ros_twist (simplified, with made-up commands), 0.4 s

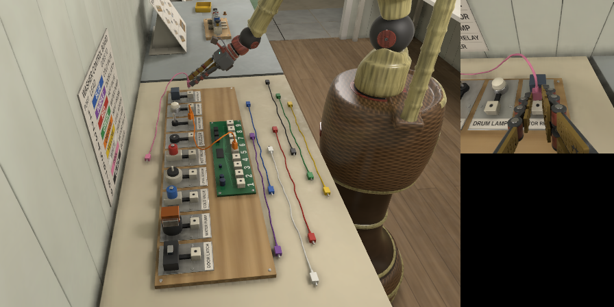R 709 -132 91, 78 23 -58, 28 -96 0, 16. Base. Camera 344 1217 807, 13 -78 -62, -99 -15 -1

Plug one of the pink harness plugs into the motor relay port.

twist: {linear: {x: -0.005, y: 0.001, z: -0.013}, angular: {x: 0.03, y: 0.01, z: 0.00}}
gripper: {position: 0.000}
cmd_vel: {linear: {x: 0.000, y: 0.000}, angular: {z: 0.000}}
